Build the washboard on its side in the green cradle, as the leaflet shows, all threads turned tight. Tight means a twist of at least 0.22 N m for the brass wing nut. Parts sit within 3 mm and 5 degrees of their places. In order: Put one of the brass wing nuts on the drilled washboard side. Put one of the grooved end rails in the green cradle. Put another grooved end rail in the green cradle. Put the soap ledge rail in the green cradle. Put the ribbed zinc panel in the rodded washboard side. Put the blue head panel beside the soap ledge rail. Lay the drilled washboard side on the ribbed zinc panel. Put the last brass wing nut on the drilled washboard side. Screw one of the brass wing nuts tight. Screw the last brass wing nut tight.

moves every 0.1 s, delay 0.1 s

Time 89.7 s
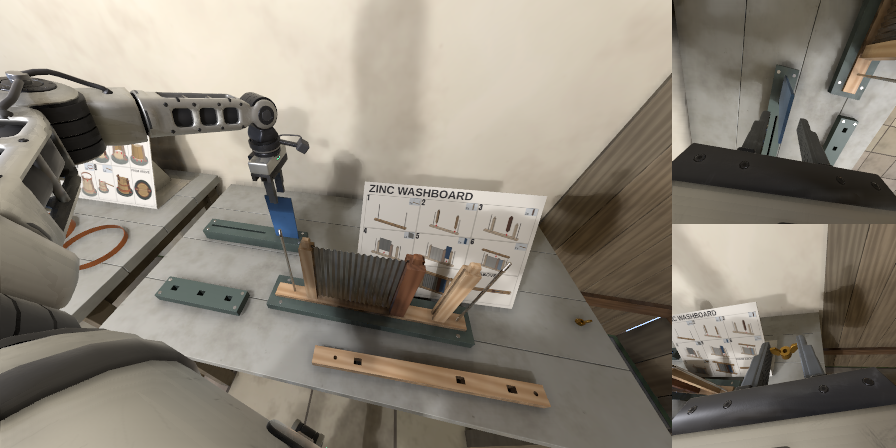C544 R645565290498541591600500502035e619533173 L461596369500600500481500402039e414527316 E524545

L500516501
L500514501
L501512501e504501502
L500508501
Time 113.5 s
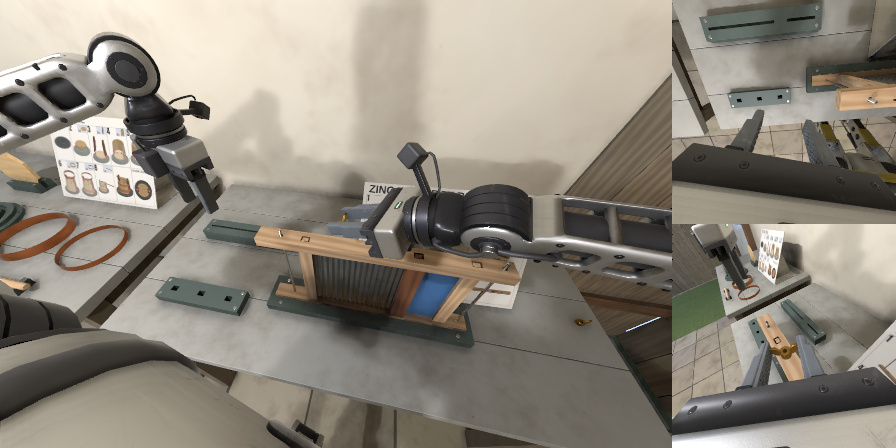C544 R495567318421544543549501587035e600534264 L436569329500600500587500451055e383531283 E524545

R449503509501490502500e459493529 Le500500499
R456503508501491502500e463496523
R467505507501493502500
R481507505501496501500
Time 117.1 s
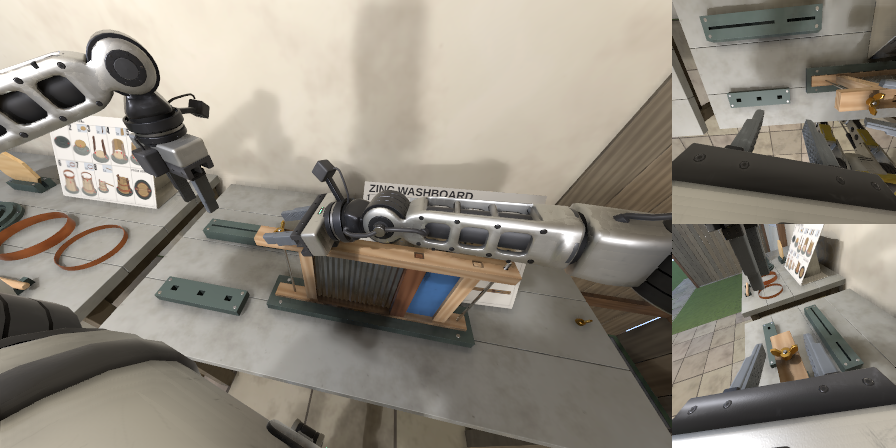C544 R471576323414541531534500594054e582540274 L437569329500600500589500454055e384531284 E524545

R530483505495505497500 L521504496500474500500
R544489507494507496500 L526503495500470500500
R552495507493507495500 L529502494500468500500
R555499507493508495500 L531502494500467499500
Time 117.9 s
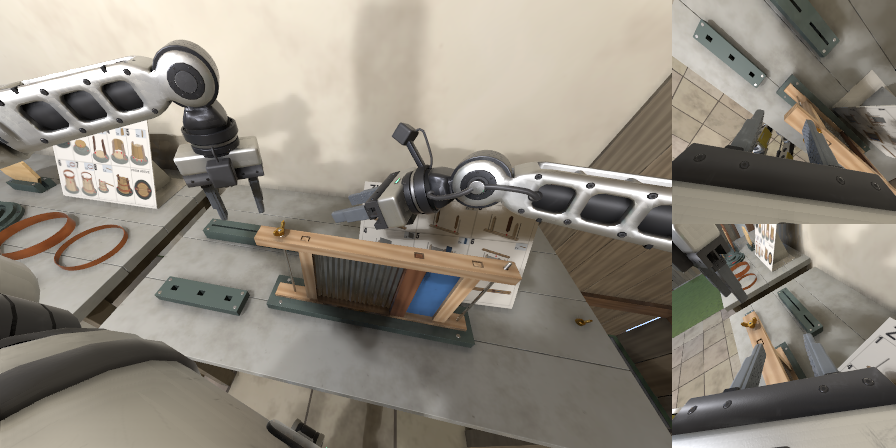C544 R507569327426555538551510585054e603531261 L459571325500600500594500535055e393528298 E524545

R556506502493509495500 L525500495500467499500e517490516
R556507501494509495500 L521500496500467499500
R556508501494509495500 L517501497499468500500
R556510500495509495500 L512501498500470500500
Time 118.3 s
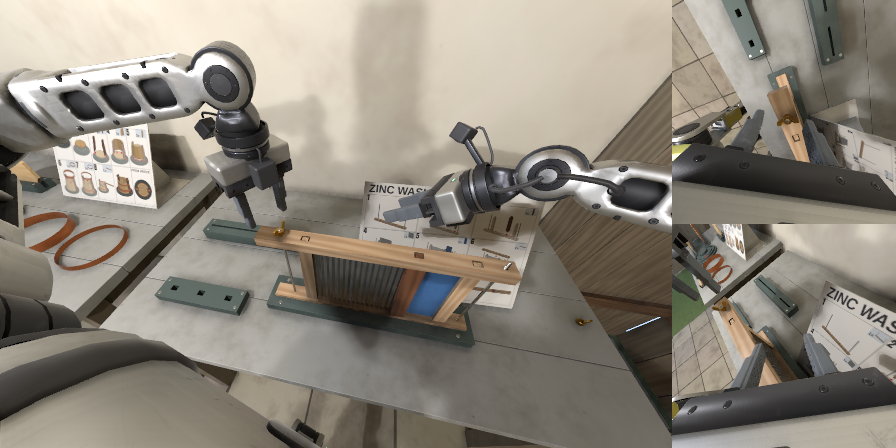C544 R531572328435564542563514576054e613528250 L470571323500600500566500575055e400524306 E524545

R555511498495509496500 L507503499500473500500
R555512496495509496500 L503511499500483499500
R555513496495509496500 L500519500
R554515496495509496500 L499521500500499500500
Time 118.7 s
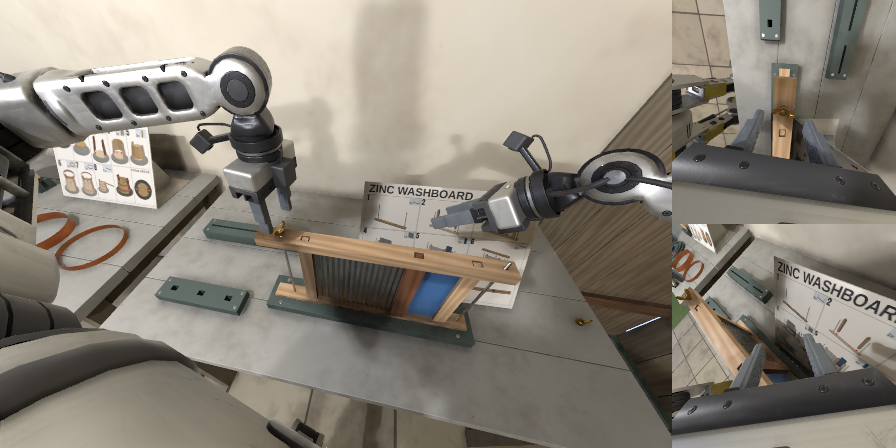C544 R555576327445571545574515566054e619529240 L474573322500600500535500594055e403525308 E524545

R553517494495510496500 L500517500
R554518493496510495500e507499481 L500510500
R553519492496509495500
R552519492496509496500
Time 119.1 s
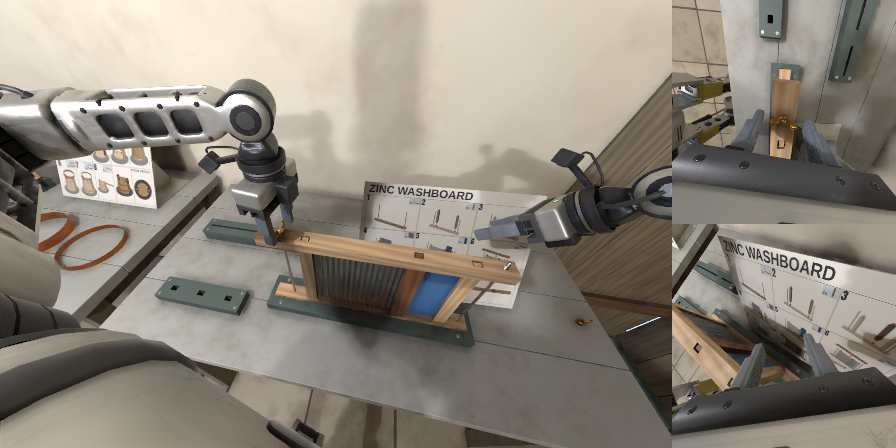C544 R578583325456577547583514554054e623530231 L473581322500600500534500594055e403527308 E524545

R552522490496510496500 L500500500
R551523489497510496500
R550523488498509496500
R549524488497509497500
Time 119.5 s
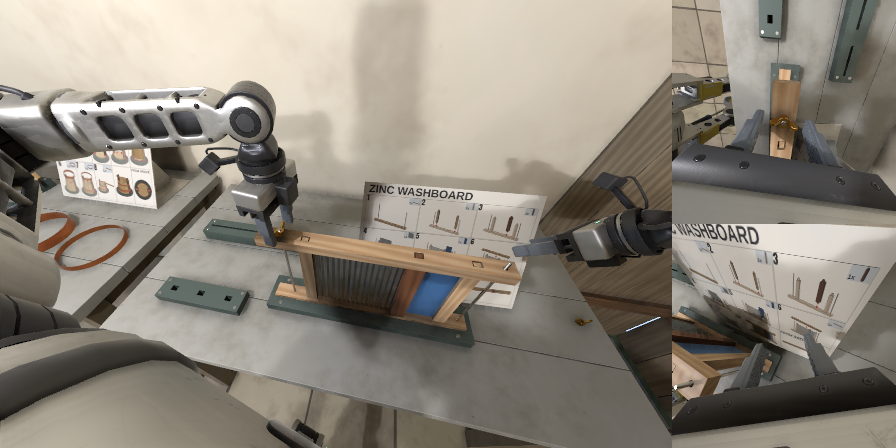C544 R601592321468582548590512541054e625532224 L473581322500600500534500594055e402527308 E524545

R549526487497510496500
R547527486498510496500e501505491
R546528485498510496500e501505494
R546529484498509496500
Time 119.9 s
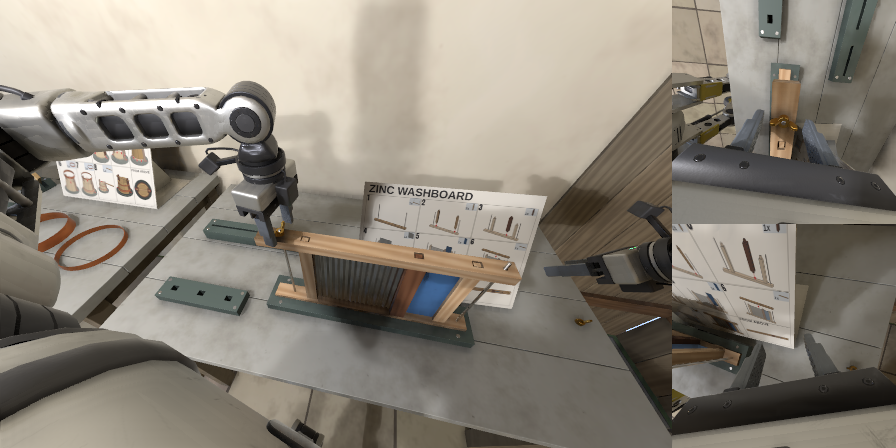C544 R624605314480585549596508526054e626537219 L473581322500600500534500594055e402527308 E524545

R544531483498509497500
R543531482499509497500
R542532482499509496500
R540531483499509496500
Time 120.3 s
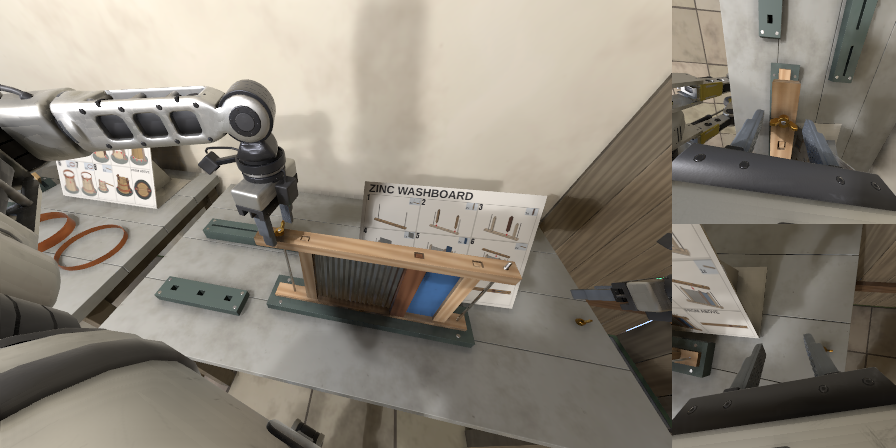C544 R641616308489587548599505514054e626540218 L473580322500600500534500594055e402527308 E524545

R536529485499508497500
R524524490499505498500
R512518496500503499500
R503510500
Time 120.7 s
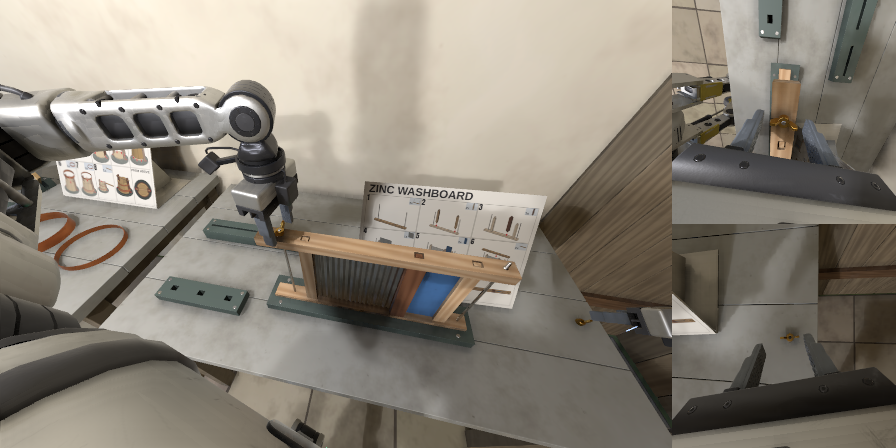C544 R655628302498588548600501503054e624547220 L473580322500600500534500594055e402527308 E524545

R501504500
hold
hold
R499508504500503500500
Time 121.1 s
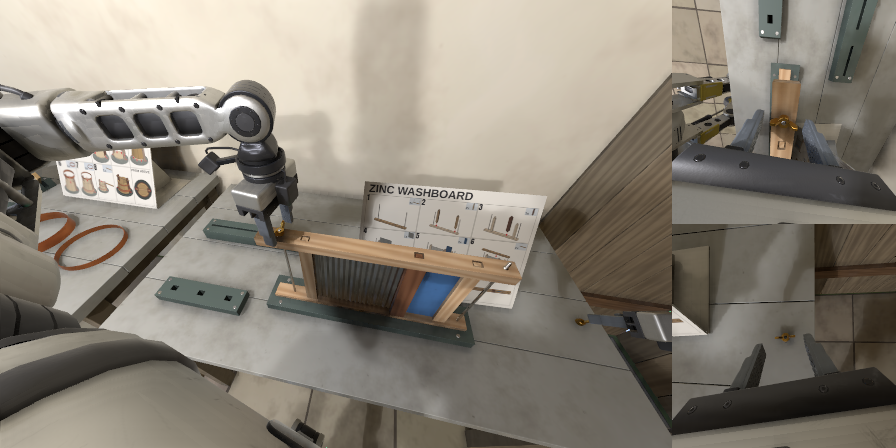C544 R656631302499588548600500502054e624549221 L473581322500600500534500594055e402527308 E524545

R499517507500506500500
R499523508500506500500
R500523507500505499500
R500521506
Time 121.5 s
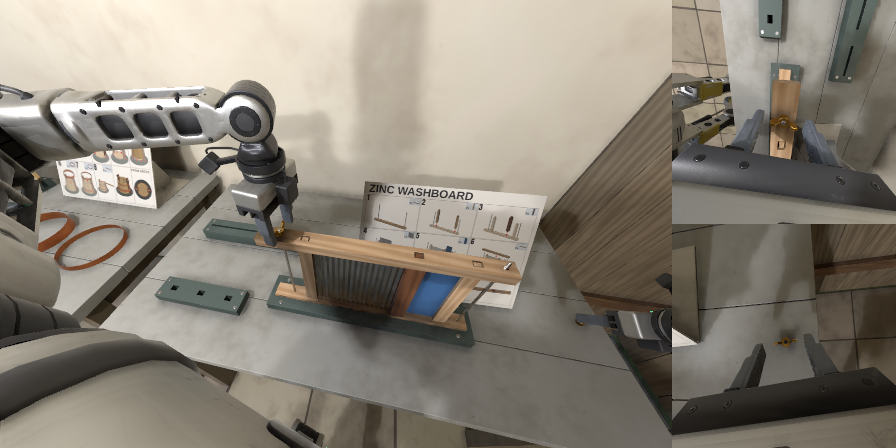C544 R656638304502588548600500495054e622552225 L473581322500600500534500594055e402527308 E524545

R500517504500501500500
R501510502
hold
hold
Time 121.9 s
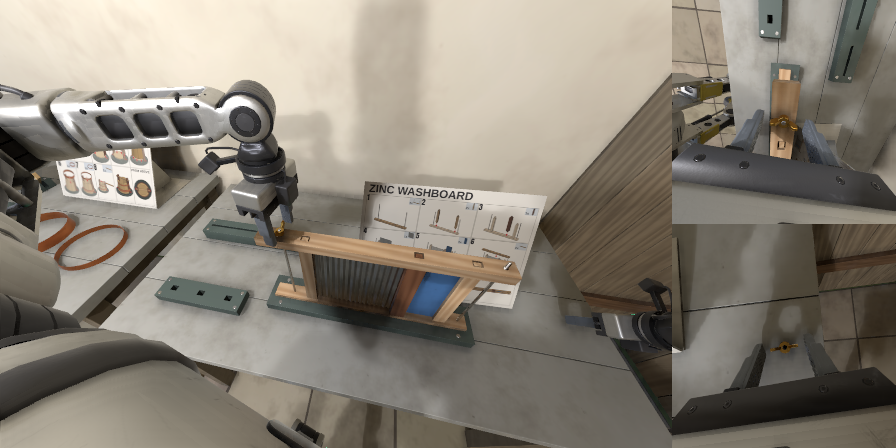C544 R656644306503588548600500493054e618558230 L473580322500600500534500594055e402527308 E524545

R500500500500500500460
R500500500500500500460
R499500500500500500460
hold
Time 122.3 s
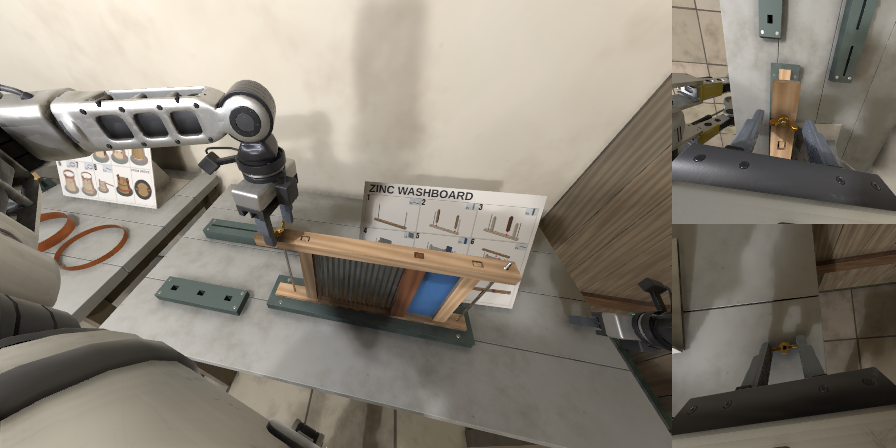C544 R656644306503588548600500493035e618558230 L473581322500600500534500594055e402527308 E524545

hold
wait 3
R501491500
R500481500
R494473500499497500500
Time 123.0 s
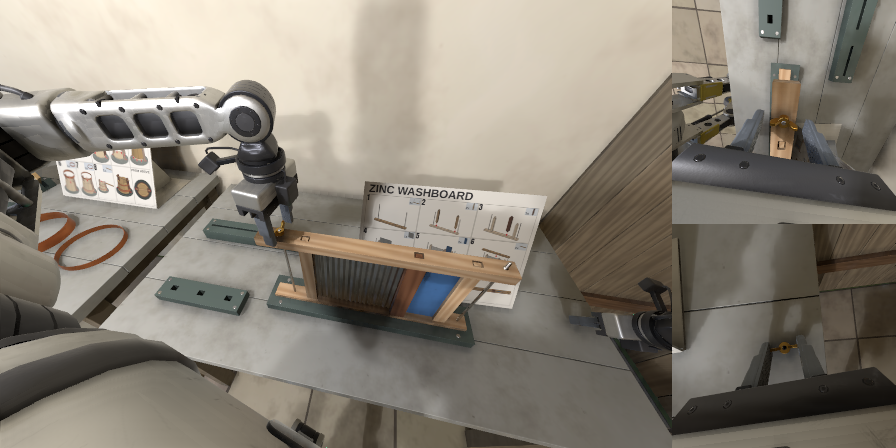C544 R656643306503588548600500493035e619557229 L473581322500600500534500594055e402527308 E524545

R487469499498493500500
R477464499497488499500e511469485
R469460499497483499500e510469486
R464459498497481500500
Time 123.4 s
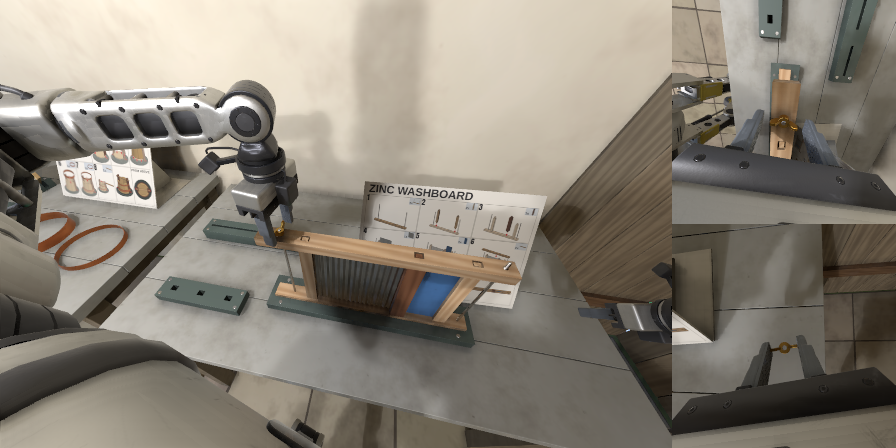C544 R651630306500589546600499503035e624546223 L473581322500600500534500594055e402527308 E524545

R463459497497481500500
R462460497497481500500
R461461498498480501500
R459462498499480501500
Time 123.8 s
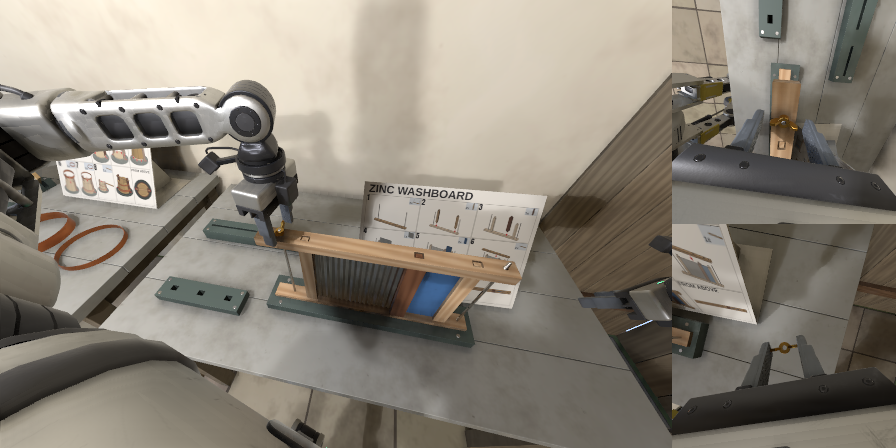C544 R635612304489591541595498530035e626536217 L473580322500600500534500594055e402527308 E524545

R459463497499480501500
R457464498499481501500
R456465498499481502500
R455467498500480502500
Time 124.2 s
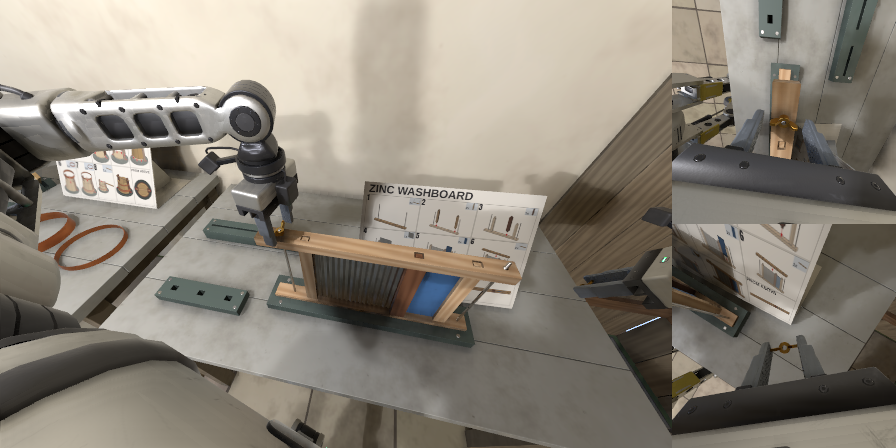C544 R618597303477591534583500556035e627531214 L473580322500600500534500594055e402527308 E524545

R455468498500480502500
R453470499501480502500e498489511
R452471500501481502500e497488515
R452473501502481503500e496489517
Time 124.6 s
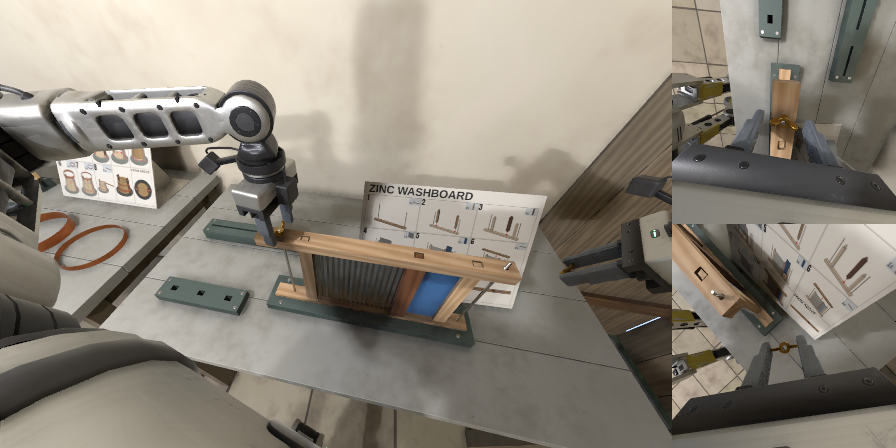C544 R596581302465590525560501580035e626525218 L473581322500600500534500594055e402527308 E524545

R453475501502481503500e496491517
R459480502502484503500
R466486502501488502500
R479497501501493502500
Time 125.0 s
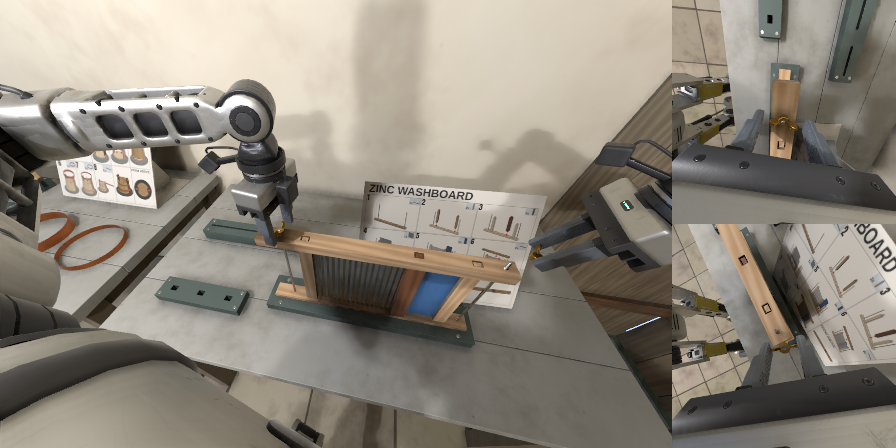C544 R579572303457589519541500591035e624523224 L473580322500600500534500594055e403527308 E524545

R491505500501497501500
R498506500
hold
hold
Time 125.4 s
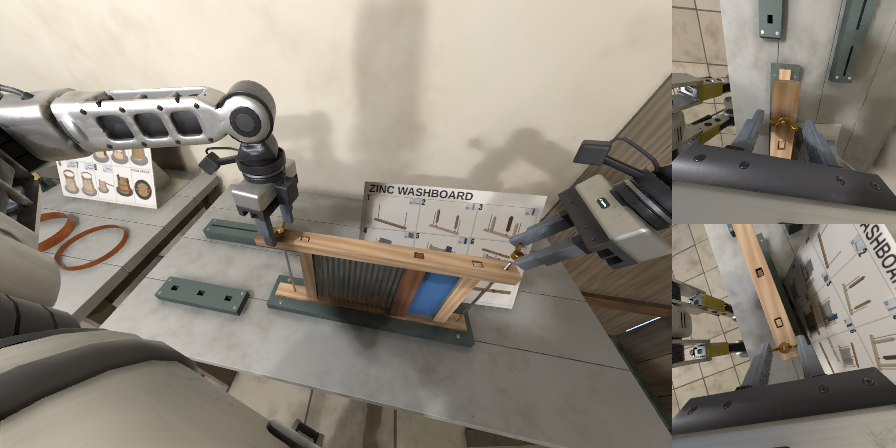C544 R573573303455588516534500594035e624523227 L473581322500600500534500594055e402527308 E524545

hold
R501501500
R501503500
R500505500
R500506500
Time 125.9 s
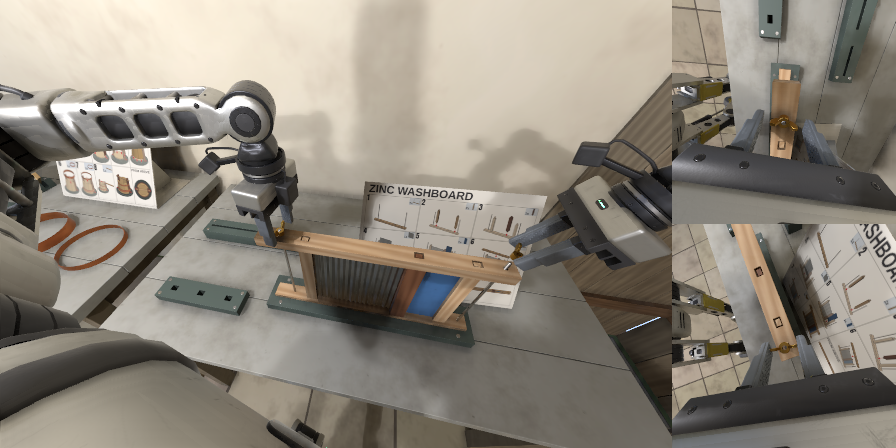C544 R573574303455588517535500594035e624524227 L473581322500600500534500594055e402527308 E524545

R500506500
R500506500
R500505500
R500505500
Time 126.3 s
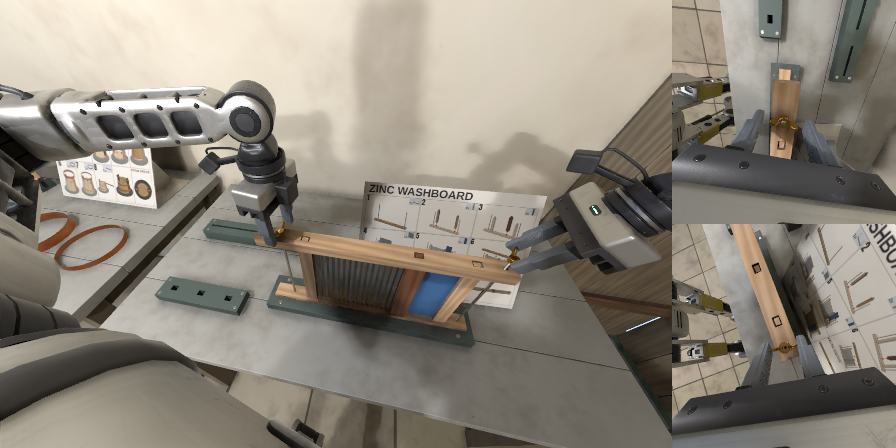C544 R573576303455588517535500594035e624525227 L473581322500600500534500594055e402527308 E524545

R500505500
R500505500
R500505500
R500505500
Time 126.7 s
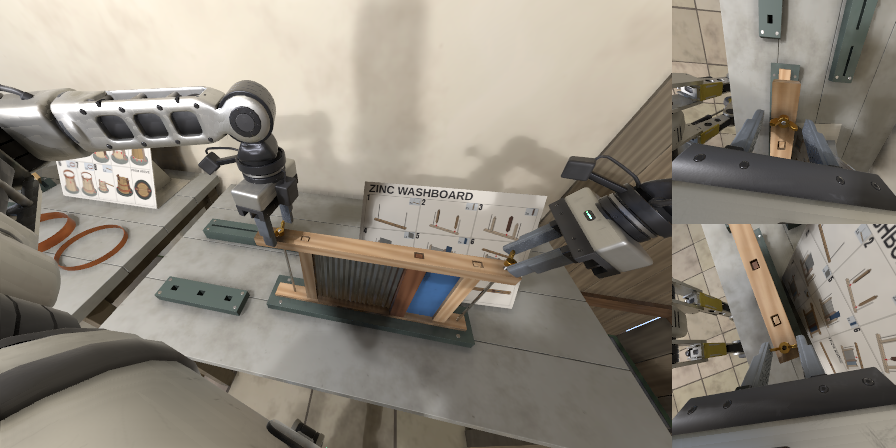C544 R573578303455588517535500594035e624525227 L473581322500600500534500594055e402527308 E524545

R500504500
hold
hold
R500501500500500500519 L500500500500500500460
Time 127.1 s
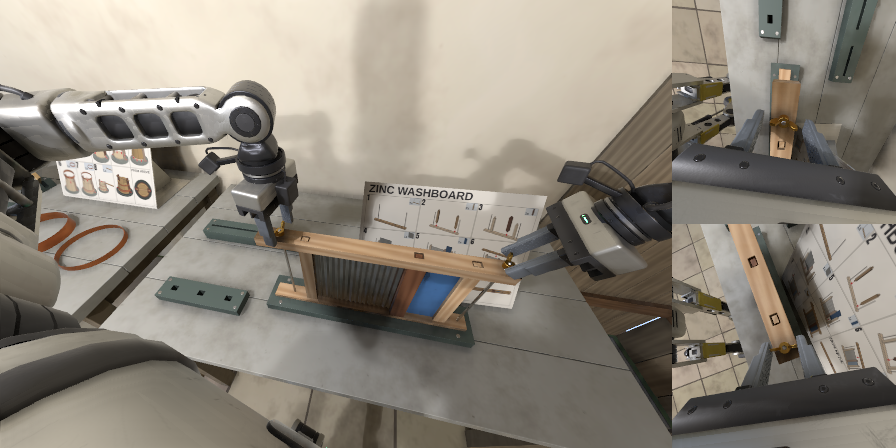C544 R573579303455588517535500594035e624526227 L473581322500600500534500594055e402527308 E524545

L500500500500500500460
L500500500500500500460
L500500500500500500490
R500500500499500498500 L500500500500500500490
R500500500498500494500 L500500500500500500490
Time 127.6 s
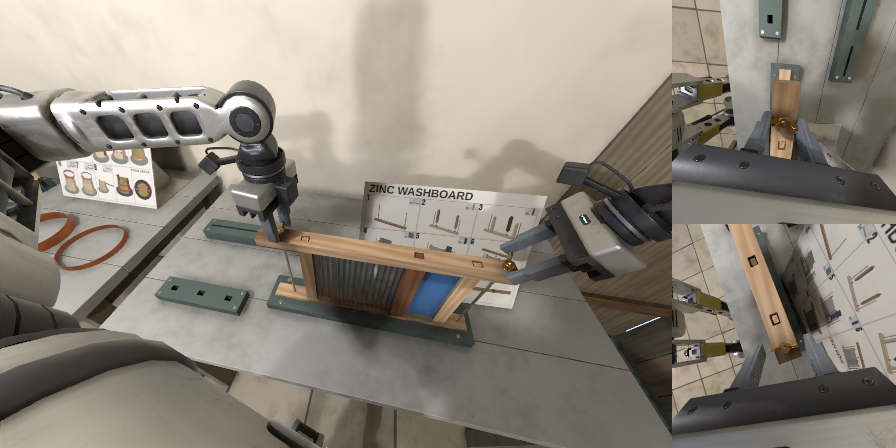C544 R573580303455588516535500594054e624526227 L473581322500600500534500594035e402527308 E524545

R501500500496500489500
R502500500494500483500
R502501499492500479500
R501501499492500478500e484478528
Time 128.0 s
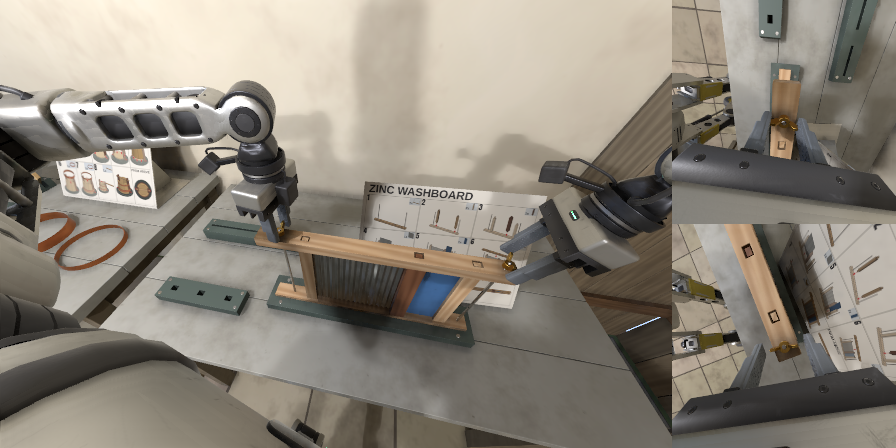C544 R574580303473596510535500594054e620520235 L473581322500600500534500594035e402527308 E524545

R501501499493500480500
R502501500495500485500
R501501500496500491460
R500500500498500496460
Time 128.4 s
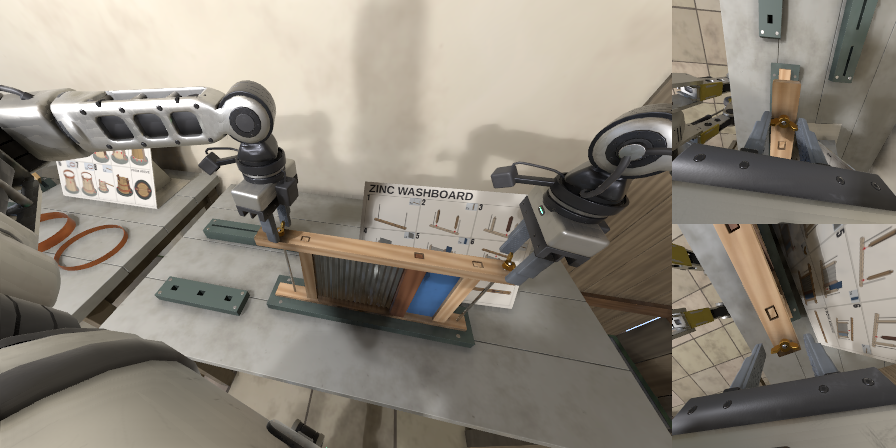C544 R574580303497600501535500594054e616515243 L473581322500600500534500594035e403527308 E524545

R500500500500499499460
R500500499500499500490
R500500500500500500490
R500500500500500500490
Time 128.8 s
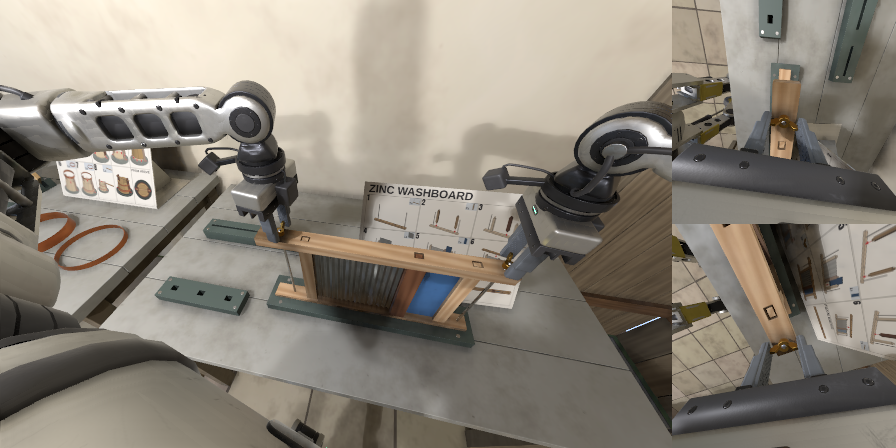C544 R574580303500600500534500594035e614514244 L473581322500600500534500594035e402527308 E524545

hold
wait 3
R500500500500515500500 L500500500500516500500
R500500499500532500500 L500500500500533500500
R500500499500545500500 L500500500500545500500
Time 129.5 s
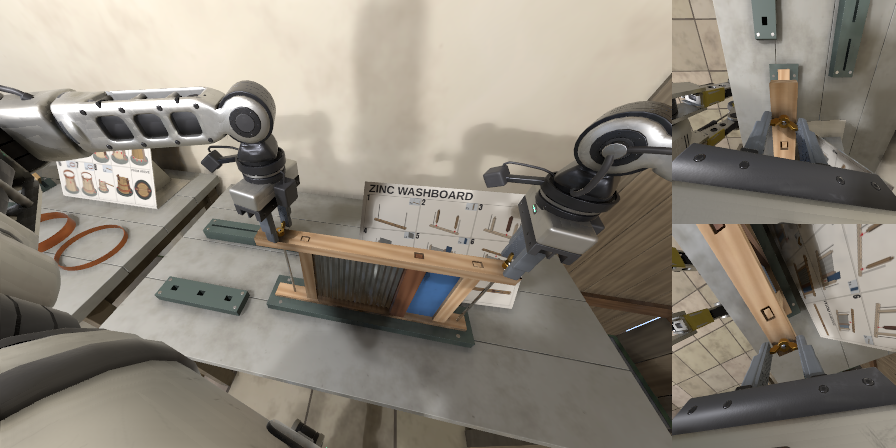C544 R574580303500600500548500588035e614514244 L473581322500600500549500587035e402527308 E524545

R500500499500552500500e498493499 L500500500500552500500e500498501
R500500500500556500500 L500500501500556500500
R500500500500557500500 L500500501500557500500
R500500499500557499500 L500500500500557500500
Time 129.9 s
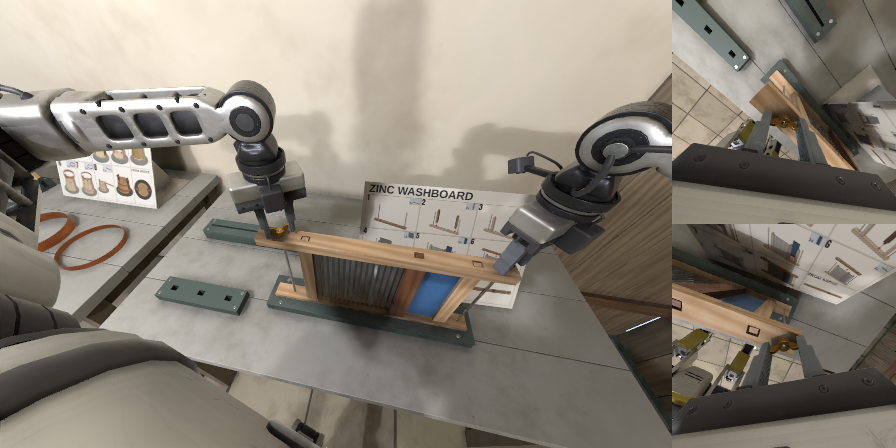C544 R574580303500600500595501530035e614512244 L473581322500600500596500529035e402527308 E524545

R500500499500557499500e497492500 L500500500501557500500
R501500499500557500500 L500500500500557500500e500498500
R501500499500556499500 L500500501500557500500
R501500499499556499500 L500500501500556500500
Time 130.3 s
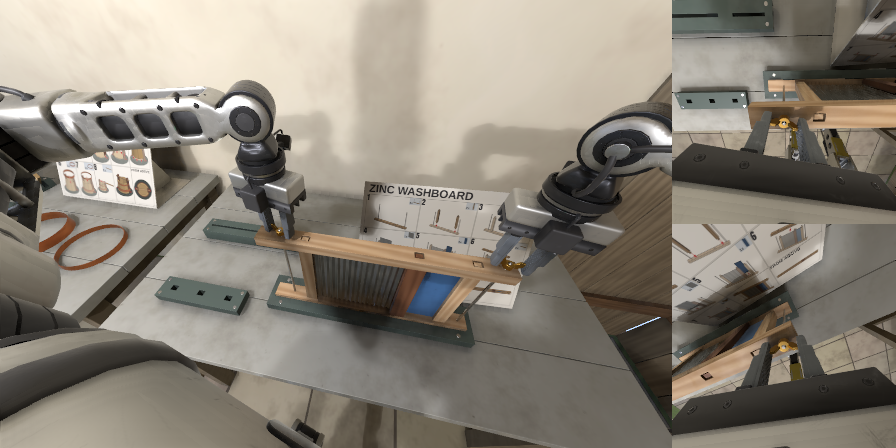C544 R574580303500600500580501441035e613508244 L473581322500600500580500439035e403527308 E524545

R501500499499557500500 L500500500500556500500
R501500499499557500500e495490501 L500500500501557500500
R501500499499557499500 L500500500501557500500
R501501499499557499500 L500500500500557500500e501498500
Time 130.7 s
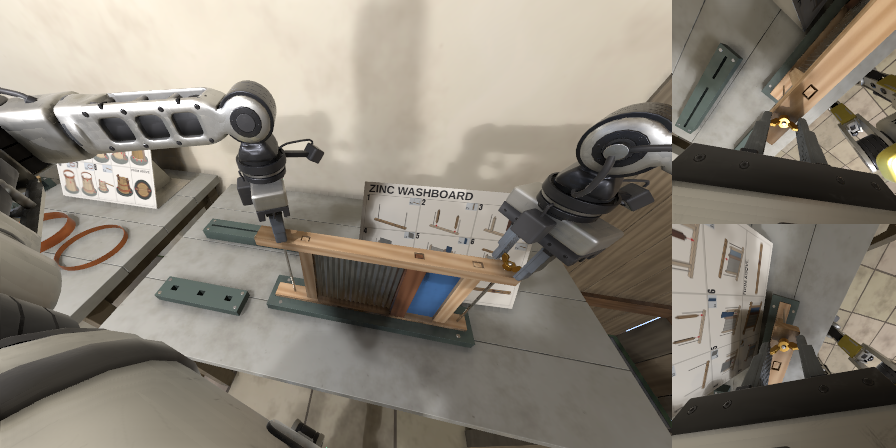C544 R574580303499600500520501402035e612506244 L473581322500600500519500402035e403528308 E524545

R501501499499556499500 L500500500500557500500
R501500499499549500500 L500500500500557500500
R500500499499539500514 L500500500500557500500
R500500499499521500500 L500500500500556500500
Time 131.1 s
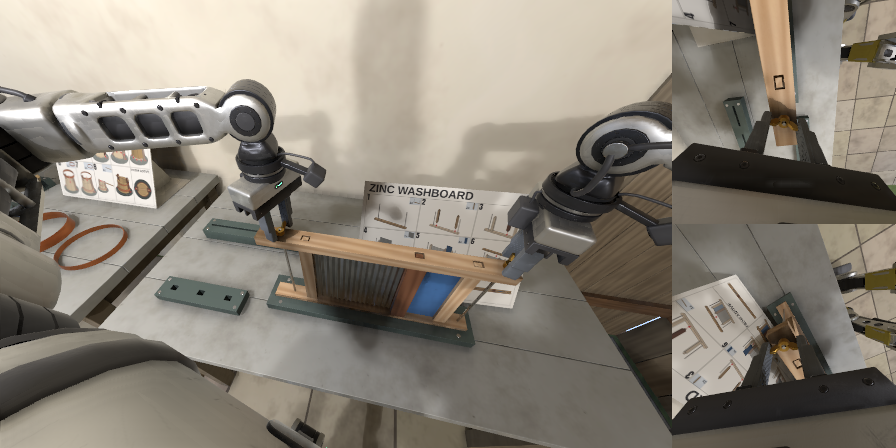C544 R574580303500600501447500415035e610502244 L473580322500600500440500420035e403528308 E524545

R500500500499503500500 L500500500500556500500e501497500
R500500501500485500500 L500500500500557500500
R500500500500471500500 L500500500500557500500
R500500499500458500500e503504500 L500500500500557500500
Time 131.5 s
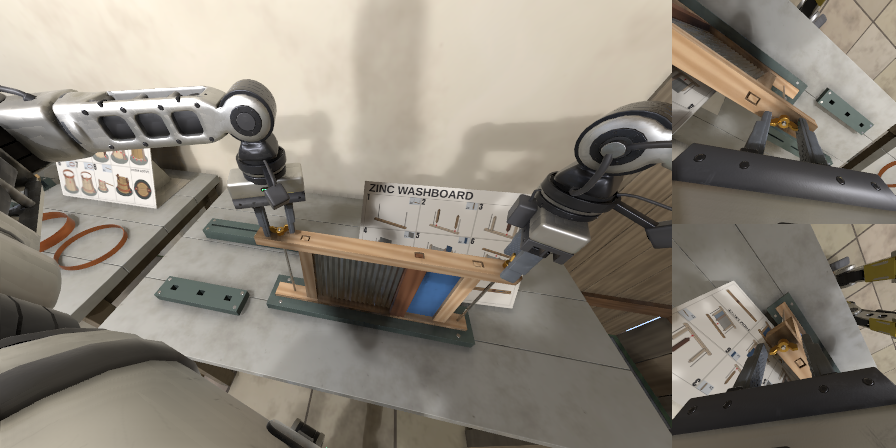C544 R574580303500600500450500413049e610502244 L473580322500600500400500491035e403527308 E524545

R501501500500449500500 L500500500500557499500
R500500501500444500500 L500500500500557499500
R500500500500443500500 L500500500500555500500
R500500500500444500500 L500500500500549500500
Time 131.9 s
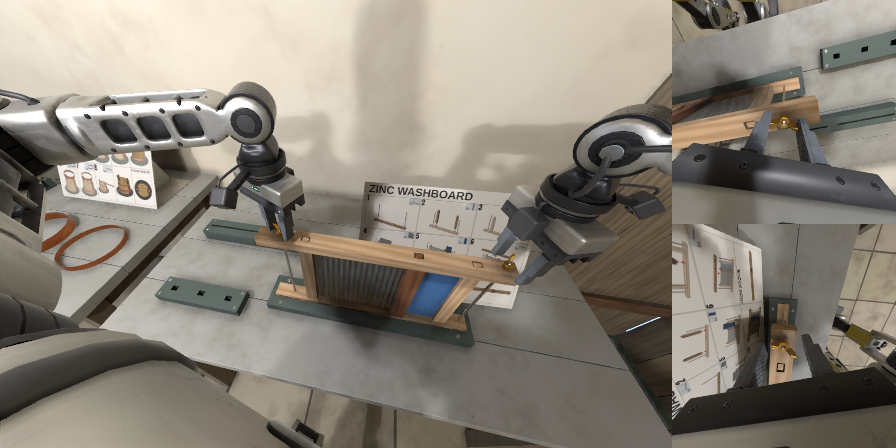C544 R574581303500600500523500403049e611506244 L473581322500600500427500568035e403529308 E524545

R500501499500448500500 L500500500500540500500
R500500500500467500500e501502499 L500500500500524500500
R500500500500487500500 L500500500500509500500e498497499
hold
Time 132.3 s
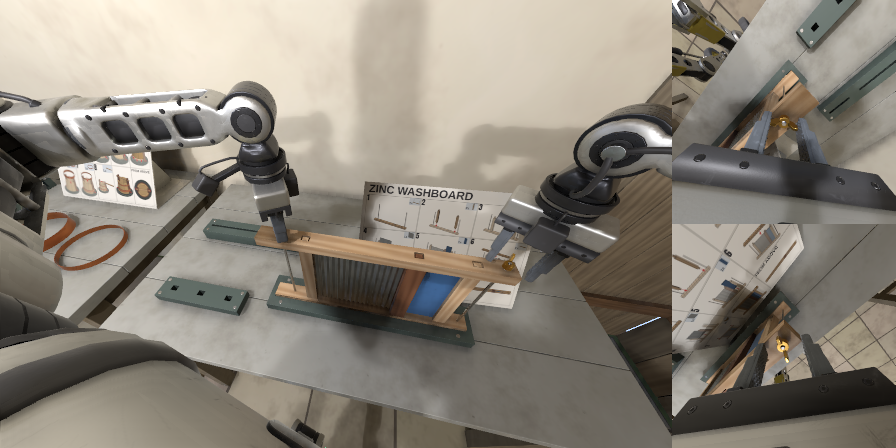C544 R574581302500600500574500433049e612508244 L473581322500600500467500594035e403529308 E524545

hold
R500500500500478501500 L500500500500498500514
R500500500500454501500 L500500500500494500500
R500500500500445500500 L500500500500484500500
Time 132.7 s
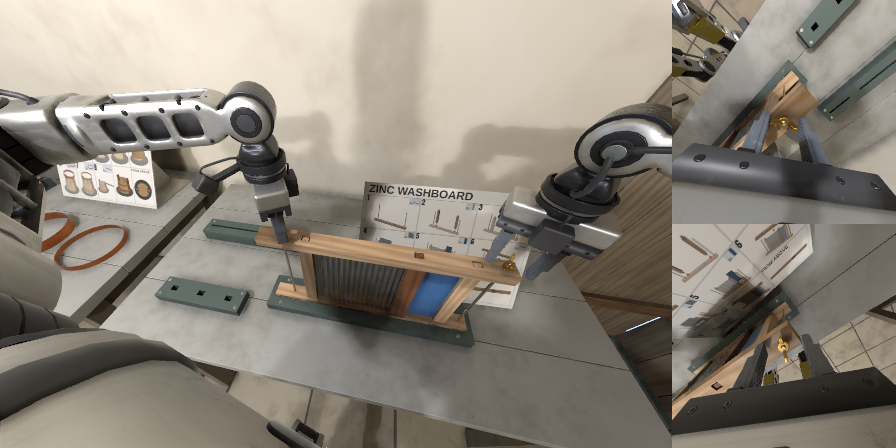C544 R574581302500600500587500452049e613509244 L473581322500600500465500594049e403529308 E524545

R500500501500444500500e501505501 L500500500500471500500
R500501500500444500500 L500500500500458500500
R500500500500444500500 L500500500500449500500
R500500500500443500500 L500500500500445500500
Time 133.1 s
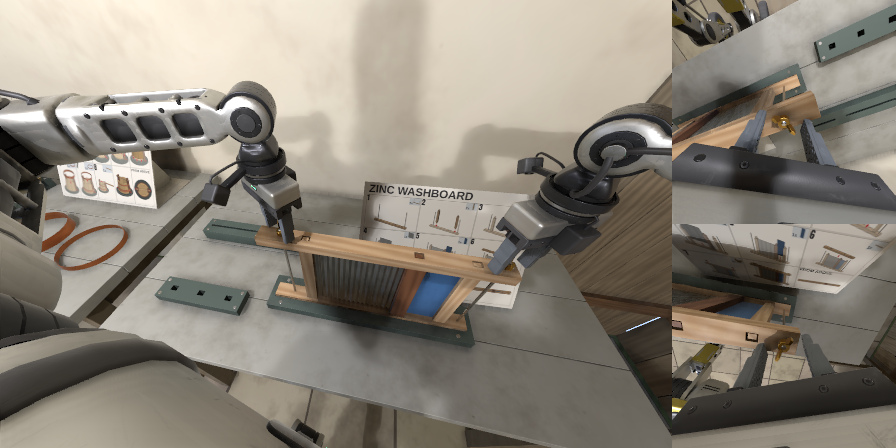C544 R574581302500600500595500531049e614512244 L473581322500600500425500566049e403529308 E524545

R500500500500443501500e501504500 L500500500500444500500e500497500
R500500500500444501500 L500501500500444500500
R500500500500444500500 L500500500500444500500
R500501500500444500500 L500500500500444500500
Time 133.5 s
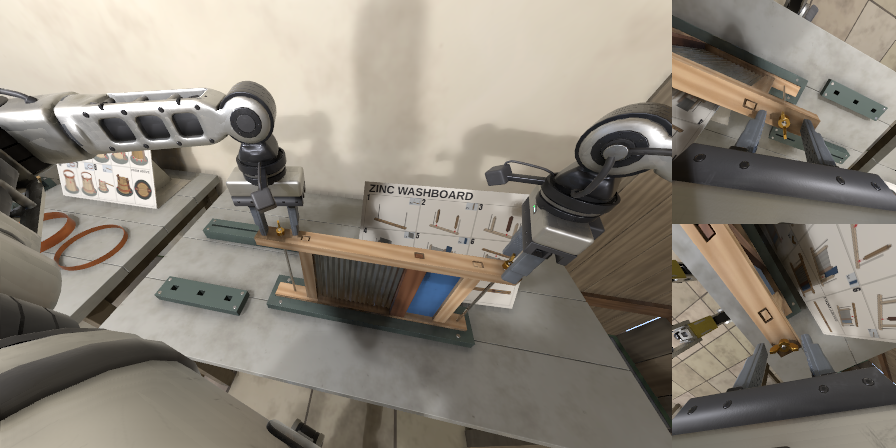C544 R574581303500600500531500595049e615515244 L473581322500600500402500480049e403528308 E524545

R500500500500445500500e501503500 L500500500500443500500
R500500500500453500500 L500500500500443500500
R500500500500463500460 L500500500500444500500e500498500
R500501500500478500460 L500500500500444500500
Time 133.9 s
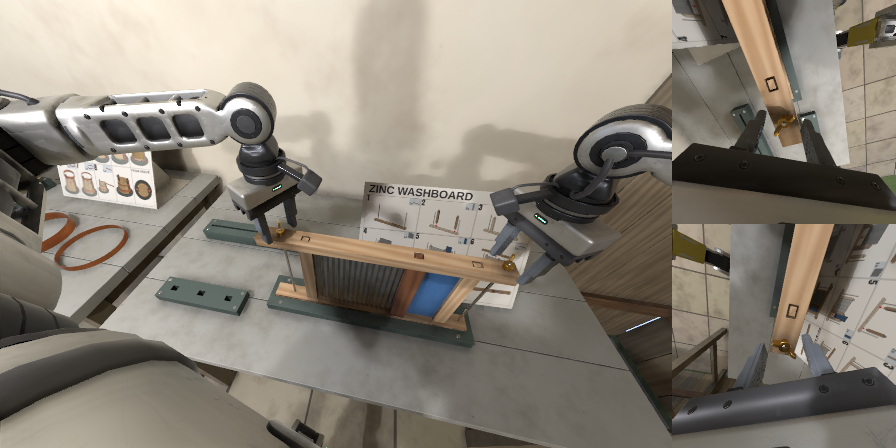C544 R574581303500600500468500595049e615516244 L473581322500600500441500419049e403529308 E524545

R500500500500490500460 L500500500500444500500
R500500500500497500485 L500500500499444500500e500498500
L500500500500444500500
L500500500500443500500
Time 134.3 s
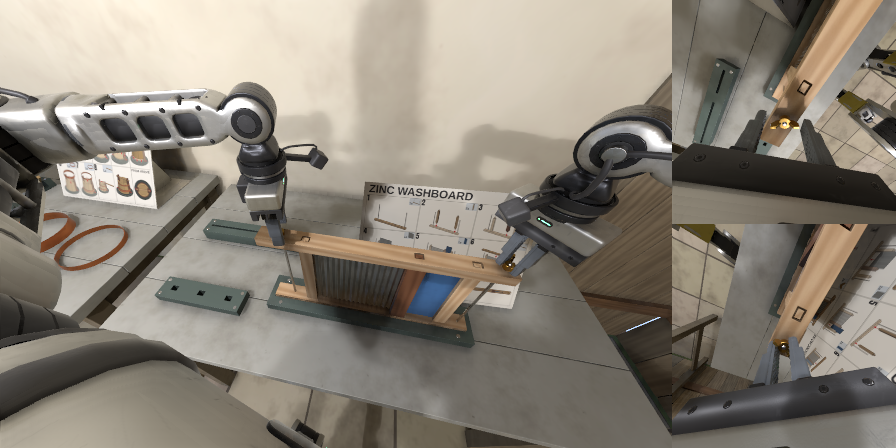C544 R574581303500600500454500589015e615517244 L473581322500600500519500402049e403528308 E524545

L500500500500443500500
L500500500500444500500e498497499
L500500500500446500500
L500499500500453500500
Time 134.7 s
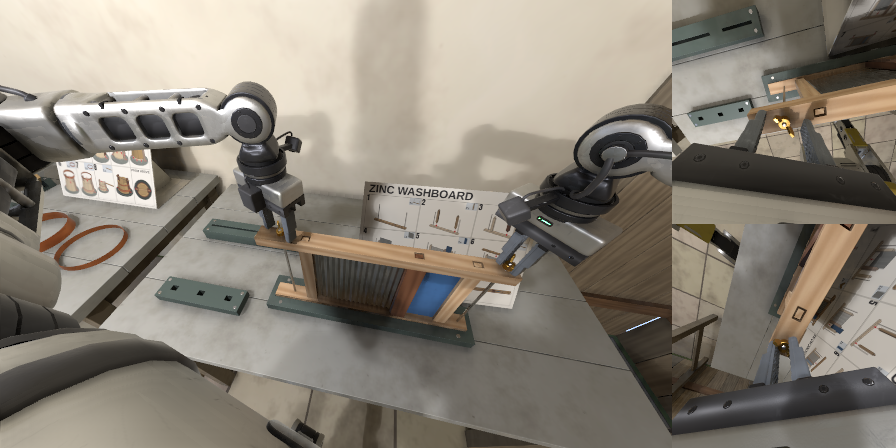C544 R574581303500600500454500589015e615516244 L473581322500600500585500448049e403527308 E524545

L500500500500463500460
L500500500500478499460
L500500500500490499460
L500500500500497500485
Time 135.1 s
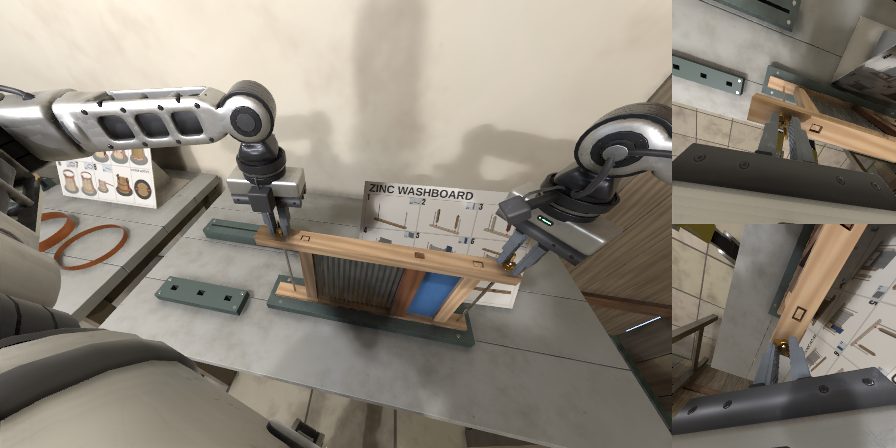C544 R574581303500600500454500589015e615516244 L473581322500600500600500491015e403527308 E524545

hold
L500500500500500500500
hold
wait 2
R500500500500514500500 L500500500500515500500
